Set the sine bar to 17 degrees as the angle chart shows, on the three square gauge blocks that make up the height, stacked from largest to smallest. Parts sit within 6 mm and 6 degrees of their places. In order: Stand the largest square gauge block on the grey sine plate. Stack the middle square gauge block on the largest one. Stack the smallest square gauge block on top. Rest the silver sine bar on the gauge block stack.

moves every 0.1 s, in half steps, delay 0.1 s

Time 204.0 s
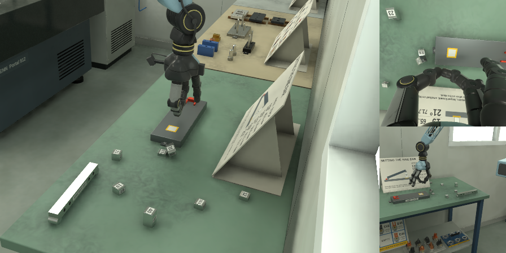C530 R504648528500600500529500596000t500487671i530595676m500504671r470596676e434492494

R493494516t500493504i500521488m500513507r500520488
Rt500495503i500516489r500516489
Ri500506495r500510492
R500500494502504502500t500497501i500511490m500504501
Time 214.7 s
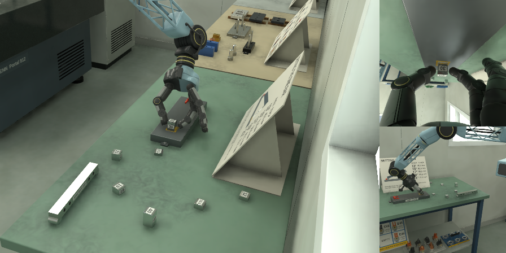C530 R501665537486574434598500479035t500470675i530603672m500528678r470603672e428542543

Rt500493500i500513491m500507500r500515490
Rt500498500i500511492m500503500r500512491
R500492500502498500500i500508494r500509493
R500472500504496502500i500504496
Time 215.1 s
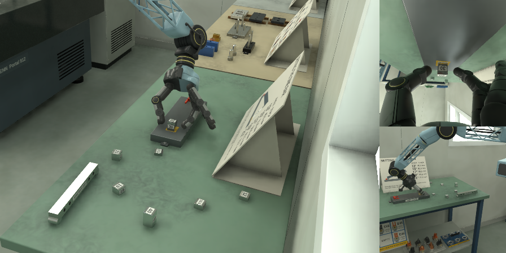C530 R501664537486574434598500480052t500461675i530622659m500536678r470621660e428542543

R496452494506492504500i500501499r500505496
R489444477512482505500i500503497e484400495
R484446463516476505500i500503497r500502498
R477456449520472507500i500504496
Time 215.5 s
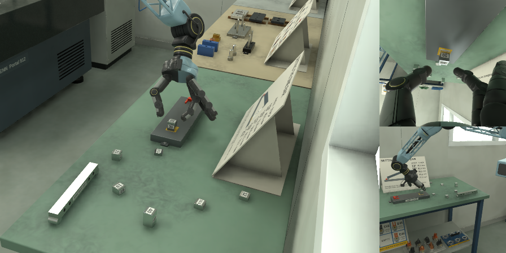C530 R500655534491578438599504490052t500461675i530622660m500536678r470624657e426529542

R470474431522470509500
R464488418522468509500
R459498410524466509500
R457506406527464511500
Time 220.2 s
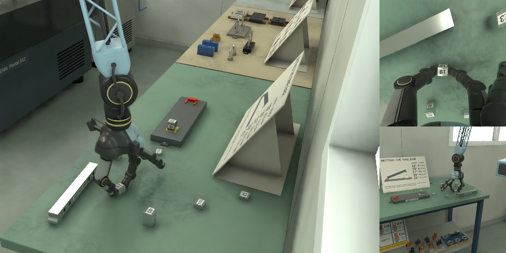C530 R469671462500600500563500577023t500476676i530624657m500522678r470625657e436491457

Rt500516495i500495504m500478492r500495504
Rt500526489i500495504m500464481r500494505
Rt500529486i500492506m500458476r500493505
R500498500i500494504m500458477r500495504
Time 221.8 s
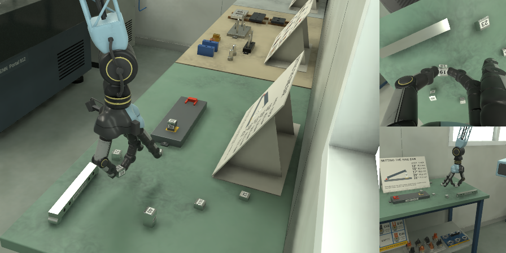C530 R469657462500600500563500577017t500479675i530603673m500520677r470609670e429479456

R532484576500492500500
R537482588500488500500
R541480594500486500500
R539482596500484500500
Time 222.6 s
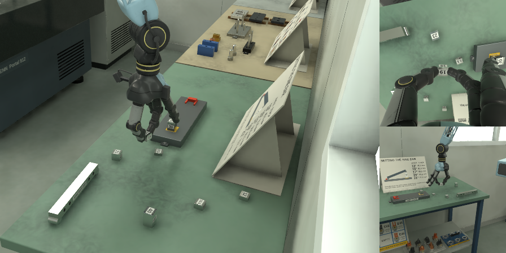C530 R484650498500600500549500587017t500479675i530603673m500520677r470609670e430481476

R541480596500486500500
R539480596500486498500
R539480594502486498500
R537482590502486500500
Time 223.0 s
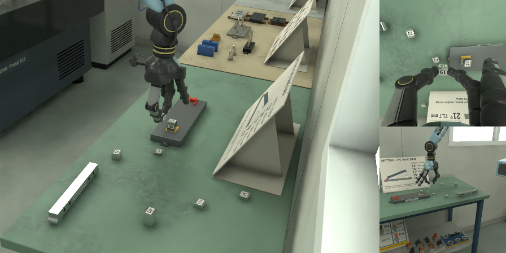C530 R493646518500600500540500592017t500479675i530603673m500520677r470609670e431484486

R532484574
R523490555
R514492531500500498500
R505496512
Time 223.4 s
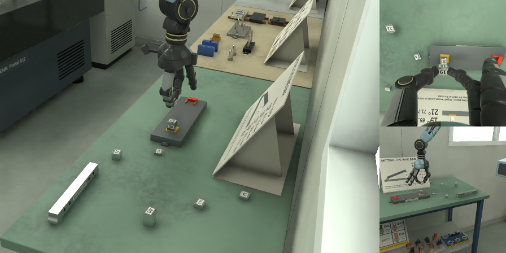C530 R500643535500600500534500594017t500479675i530603673m500520677r470609670e433489493

hold
hold
hold
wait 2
R502516496500498500500
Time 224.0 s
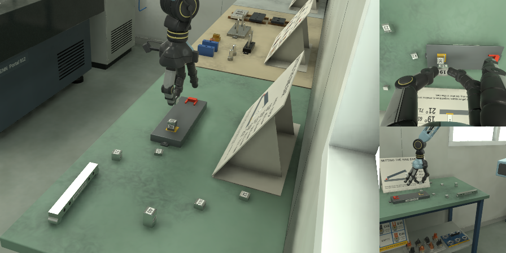C530 R500643536500600500534500594017t500479675i530603673m500520677r470609670e432489495

R502536492
R499552490
R500554494
R500544498
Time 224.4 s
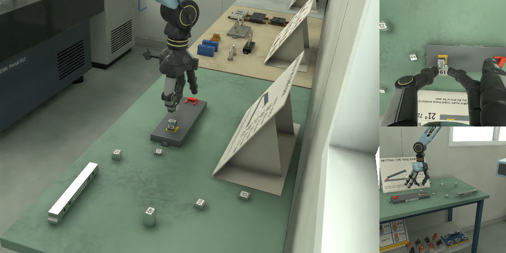C530 R501650535500600500533500594017t500479675i530603673m500520677r470609670e435493495

R500530498
R498516498
R498508498
R500502500
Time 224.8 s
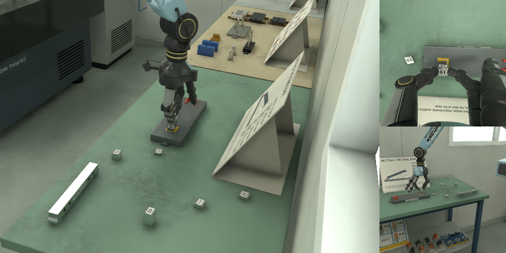C530 R500657535500600500533500594017t500479675i530603673m500520677r470609670e437498496

hold
hold
hold
R500500500t500515494i500504498m500472487
Rt500500503i500509494m500487498r500504497
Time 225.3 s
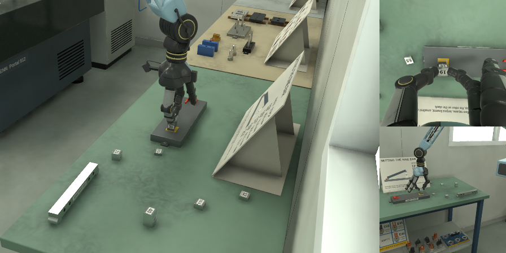C530 R500657535500600500533500594017t500479675i530603673m500520677r470609670e437499496

Rt500466509i500515489m500523507r500508494
Rt500441505i500511492m500559505r500509493
Rt500440498i500513489m500567499r500510492
Rt500459493i500509492m500543495r500509492
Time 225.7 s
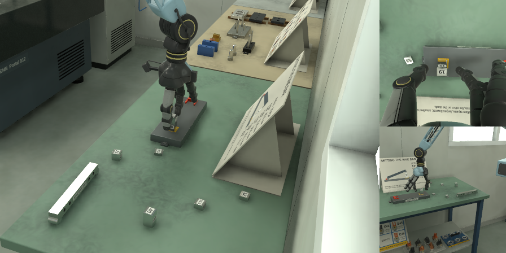C530 R500658535500600500533500594094t500440685i530617664m500557686r470617664e437499496

Rt500478493m500522494r500507494
Rt500489496m500509497
Rt500493497
R500494500t500500498m500498499
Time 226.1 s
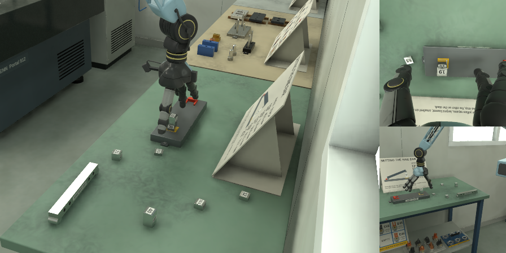C530 R500658535500600500533500594152t500410677i530624657m500590679r470625657e437499496

R500484500500504500500t500505499m500494499
R500476498500512500500t500508499m500491499
R498472498500522500500t500509500m500491500
R498472498500530502500t500510500m500490500
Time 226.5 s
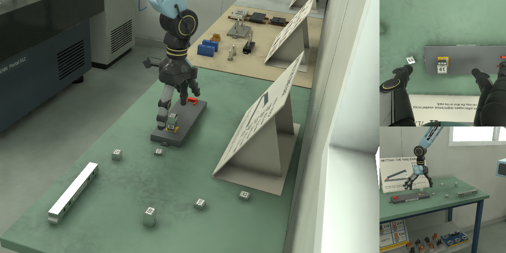C530 R501654535500600500539500592142t500416676i530625657m500581678r470625657e436496496

R498472494500530500500t500508500m500490500
R497476486500530500500t500507500m500489500
R493486478500530500500t500506500m500489500
R493496472500530500500t500506499m500489500
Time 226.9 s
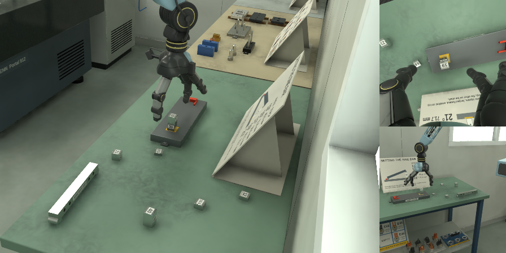C530 R500648533500600500559500581119t500426676i530625657m500568678r470625657e433491497

R491504472500532500500t500507499m500489500
R491510472500532500500t500508499m500489500
R491514472500530502500t500508500m500489500
R493514474500530500500t500509500m500489498
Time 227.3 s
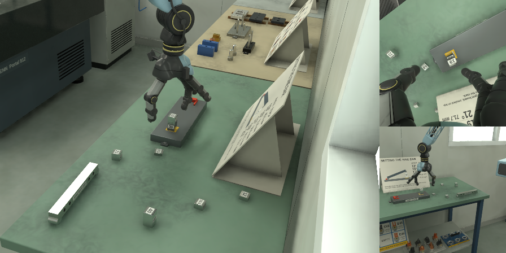C530 R498650527500600500576500565098t500434676i530625657m500555678r470625657e432489497

R493516474500530500500t500509500m500489492
R491516476500530500500t500509500m500489488
R493518476500530500500t500509500m500490485
R493518476500530500500t500509499m500496492
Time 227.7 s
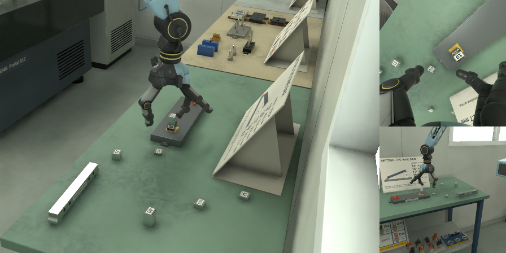C530 R496653522500600500589500545072t500444676i530625657m500539668r470625657e432490498

R491518476500530500500t500510495m500496495
R493518476500530500500t500511490m500498498
R493518476500530500500t500511486
R493518478500530500500t500508488
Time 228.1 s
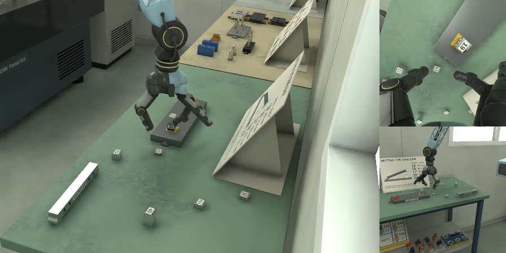C530 R495657516500600500597500523054t500457669i530625657m500534661r470625657e433491498

R493518478500530500500t500503494
R493518478500530500500t500501497
R493520476500530500500t500501498
R493520478498524500500t500499503i500499501m500497499r500499501
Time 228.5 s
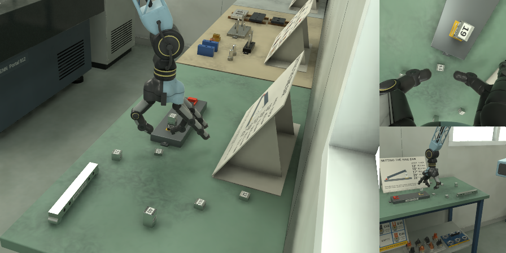C530 R493661512500600500600500501048t500463659i530625657m500534660r470625657e433493499

R493518480500512500500t500502502i500495504m500492497r500496503
R495512486500504500500t500501500i500501500m500499500r500499500
R497506490t500501498m500503501r500501499
hold
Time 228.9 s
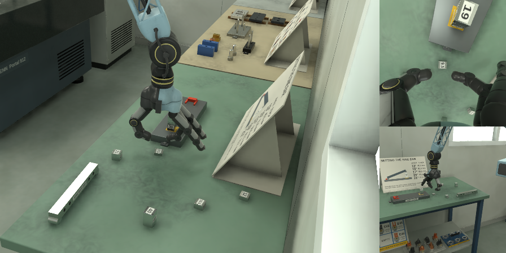C530 R492665508500600500600500491043t500464660i530624658m500530659r470622659e435495498

R498500500t500500499
hold
hold
hold
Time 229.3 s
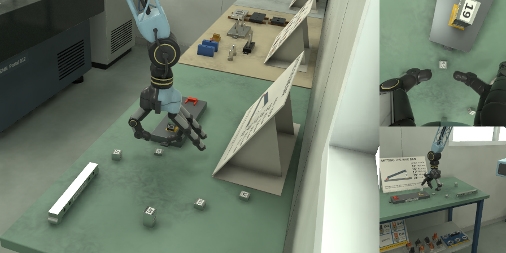C530 R492665508500600500600500492046t500464658i530625656m500533660r470625657e435495498

hold
R500520500t500502500m500497500
R500540502t500503500m500496500
R500548502
R498542502t500503499i500499501m500499499
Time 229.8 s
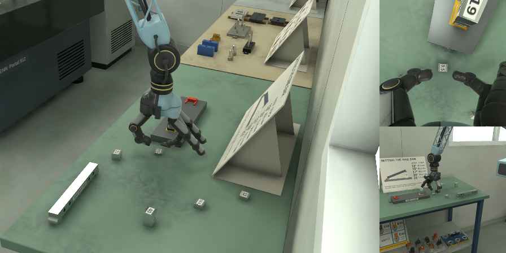C530 R492671508500600500600500492041t500466658i530625656m500531660r470625657e436498499

R498526500t500505498i500496503m500496498r500497503
R500512500t500501499i500499500m500500501r500500499
Ri500501499m500500501
Rt500499501
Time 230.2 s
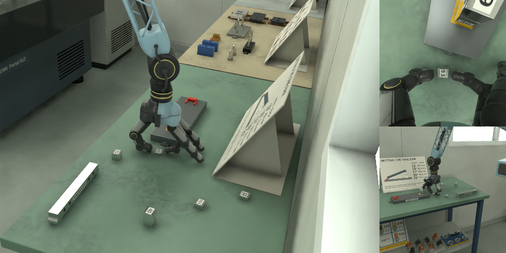C530 R492676508500600500600500492037t500469657i530623658m500529660r470623659e439503499

Rr500503497
Rr500503497
Rr500503497
hold
Rr500503497
Rr500506495
Rt500502500m500498500
Rt500506500m500495500
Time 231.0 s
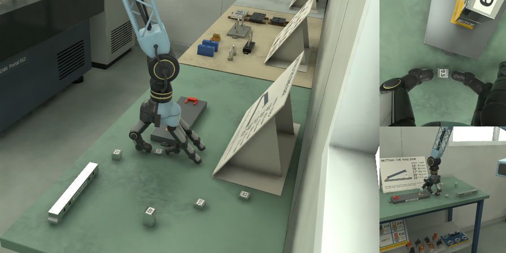C530 R492675508500600500600500492038t500468658i530625657m500529660r470618662e439503499

Rt500509500m500492500r500503497
Rt500511500m500490500
Rt500499499m500499499
Rt500500499i500496504m500496498r500499500
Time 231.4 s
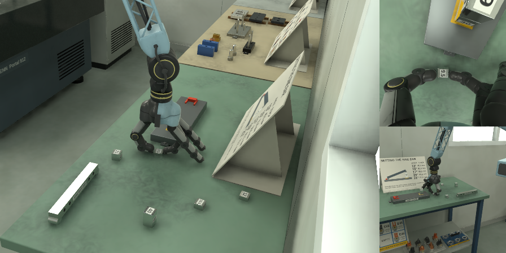C530 R492675508500600500600500492022t500476658i530625657m500521660r470623659e439503499

Rt500502498i500493506m500494497r500496503
Rt500504498i500493506m500493497r500493505
Rt500501501i500503497m500500502r500507493
Rt500500501m500501501
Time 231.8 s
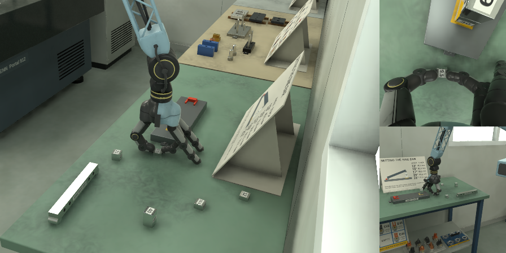C530 R492675508500600500600500492017t500477657i530619662m500517658r470614666e439503499

Rt500502500i500501499m500498500r500509493
Rt500503499i500493505m500496499r500503498
Rr500499500
R500494500t500503499i500493506m500496499r500497502
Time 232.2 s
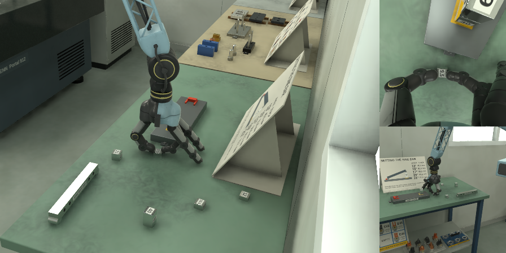C530 R492675508500600500600500492017t500477658i530620660m500517659r470620661e439503499

R500486500i500495504r500496503
R500470498t500504499i500493505m500495498r500492505
R500454498t500505498i500493505m500494497r500492506
R498444500i500492505m500493497r500492505
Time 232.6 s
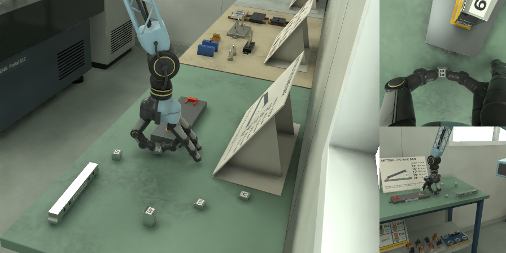C530 R492672508500600500600500492016t500478658i530612667m500517660r470614665e437500499

R498444500t500505497i500492505m500492496r500492505
R500464500i500493504r500493504
Ri500494503r500492504
hold
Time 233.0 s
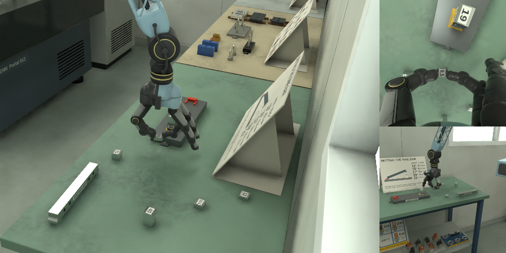C530 R492662508500600500600500492016t500478658i530603672m500517660r470604672e433492498

Ri500496502r500494503
R500496502i500495502r500495502
R507484520500504500500
R514470541500510500500
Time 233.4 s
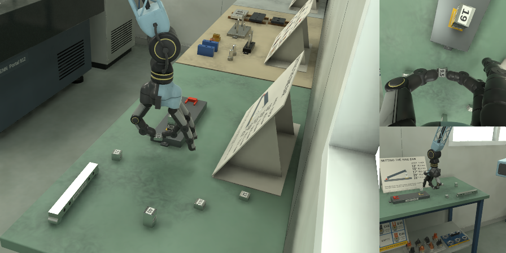C530 R492661508500600500600500492016t500478658i530598675m500517660r470597675e433492498

R519456561500516500500
R524446571500520500500
R526442575500522500500
R524444575498520500500
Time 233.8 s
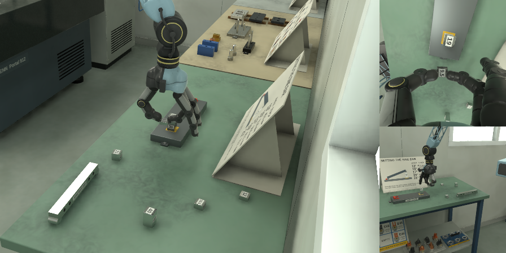C530 R496653520500600500598500481016t500478658i530595676m500517660r470595676e429489506

R519454563498514500500
R514466545500510500500
R509482524
R504492508
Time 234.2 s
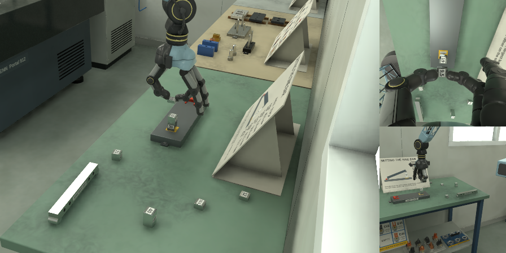C530 R500643534500600500595500469016t500478658i530595676m500517660r470595676e424488515

hold
hold
hold
R500500500
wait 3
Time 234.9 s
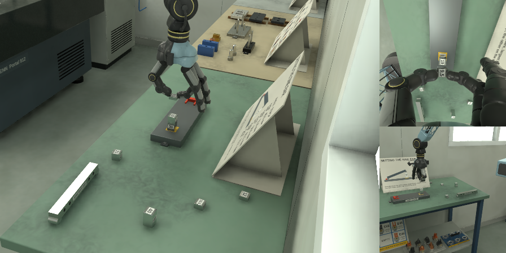C530 R501642535500600500595500469016t500478658i530595676m500517660r470595676e424488515

R500518500
R502536500
R502552500
R500554500
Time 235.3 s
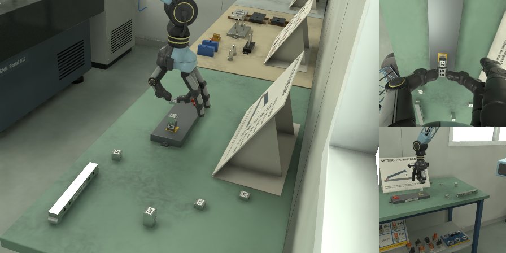C530 R501647535500600500595500469016t500478658i530595676m500517660r470595676e425490516

R498544500
R500532500
R500516500
R500508498
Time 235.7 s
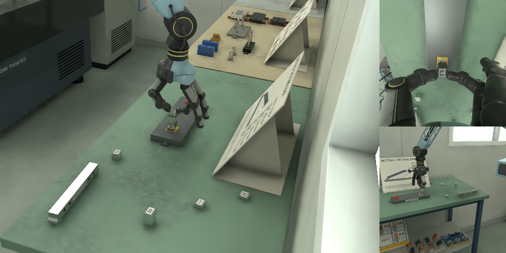C530 R501656535500600500595500469016t500478658i530595676m500517660r470595676e429497517

hold
hold
R500500500
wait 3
Rt500502501i500499500m500494499
Rt500489512i500498501m500510512r500499501
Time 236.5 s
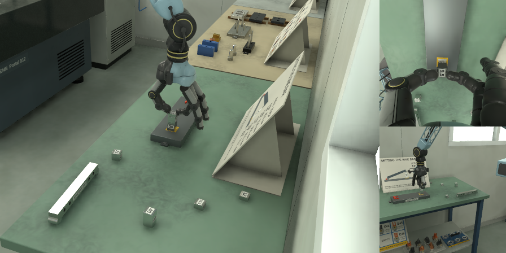C530 R501657535500600500595500469016t500478658i530595676m500517660r470595676e429498517

Rt500462522i500497502m500541522r500497502
Rt500442518i500497502m500553520r500496502
R500502500t500442505m500553505
Rt500466498m500532497
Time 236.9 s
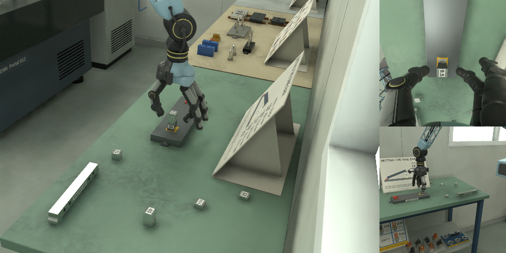C530 R501657535500600500595500469063t500457676i530593677m500543679r470593677e429498517

Ri500499500
Rt500493498m500510498
Rt500494498m500507499
R500490498t500500498i500497500m500498499r500496500
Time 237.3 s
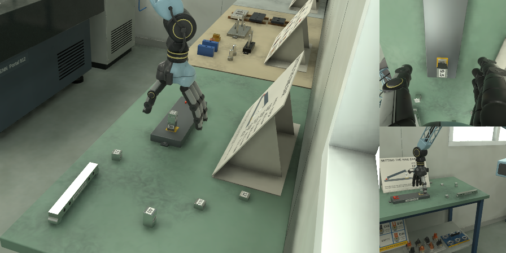C530 R501657535500600500595500469151t500412677i530590678m500586679r470591678e429498517

R500474498t500506499i500493500m500491500r500492500
R496454494t500509500i500491500m500489500r500491500
R485440485t500510500i500490500m500490500r500490500
R472442467500498500500t500509500i500490500m500490500r500490500
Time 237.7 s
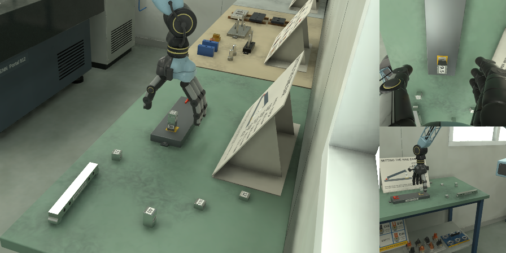C530 R501652534500600500595500469141t500415676i530583679m500580679r470583678e427494516

R455462448t500507499i500490499m500490499r500490499
R447482435500498500500t500506499i500490499m500490499r500490499
R442498431t500506500i500490500m500490500r500490500
R442506431500498502500t500507500i500490500m500490500r500490500
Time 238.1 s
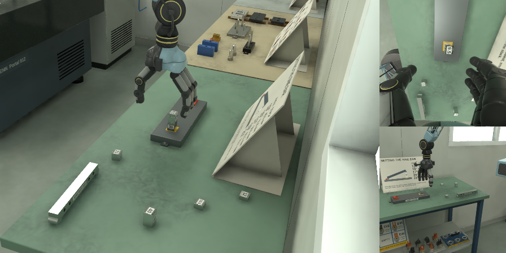C530 R492643524501600500595499470118t500425676i530569678m500567678r470569678e422481510

R442512429500498502500t500508499i500489500m500489500r500489500
R442514431500496502500t500509500i500489500m500489500r500489500
R441518433t500510500i500489500m500489500r500489500
R442516431t500510500i500489500m500489500r500489500
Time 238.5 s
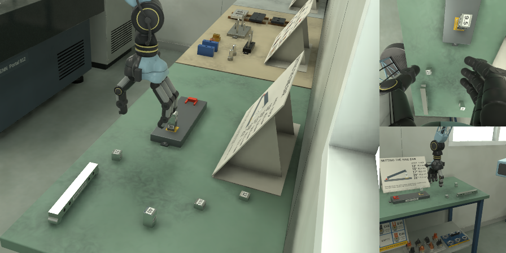C530 R480645509501600500596500472097t500433676i530556678m500554678r470556678e421476501

R444516431500498500500t500510500i500488500m500489500r500488500
R442516431t500510500i500490500m500495500r500490500
R442516431500498502500t500510500i500495500m500496500r500495500
R442516431498498502500t500510500i500497500r500497500
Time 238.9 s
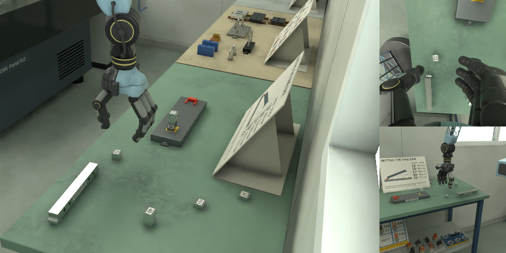C530 R467649494501600500596499474074t500444676i530543678m500542678r470543678e421473491

R443516433t500511500i500498500m500498500
R443516435500498500500t500503500i500497500m500497500r500497500
R447516435500496500500t500511498i500492499m500492499r500492499
R453514440500498502500t500502500i500499500m500499500r500499500
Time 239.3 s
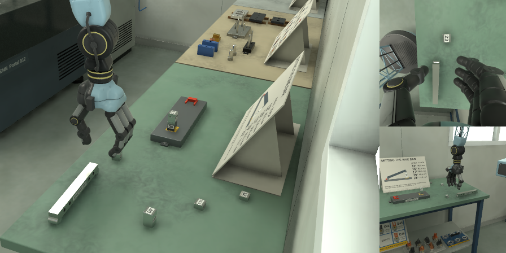C530 R455652480501600500597499475062t500455676i530540678m500540678r470540678e422471480

R462510456t500505499i500499500m500499500r500499500
R475506471t500499501i500504501m500504501r500503501
R489504487m500503500
R498502496i500502500r500502500
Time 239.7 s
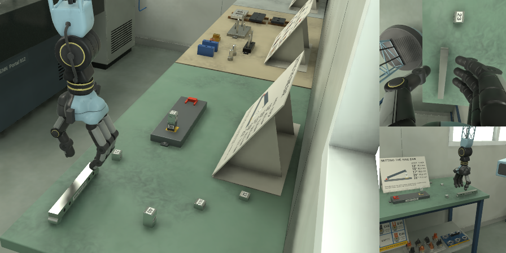C530 R446655470500600500597500476055t500459675i530537678m500537678r470537678e423472471

hold
hold
hold
hold
hold
